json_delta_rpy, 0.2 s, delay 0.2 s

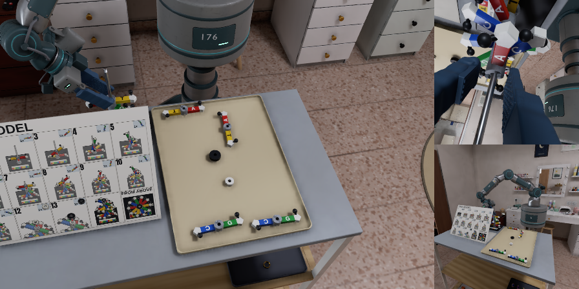R 451 -359 159, -2 64 -77, -100 -2 1, 33. Base. Camera 1232 -298 962, -57 19 -80, 21 97 8

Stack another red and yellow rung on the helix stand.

{"arm": {"position": {"x": 12.1, "y": -19.7, "z": 37.7}, "rotation": {"roll": 0.5, "pitch": 0.0, "yaw": -6.1}}}
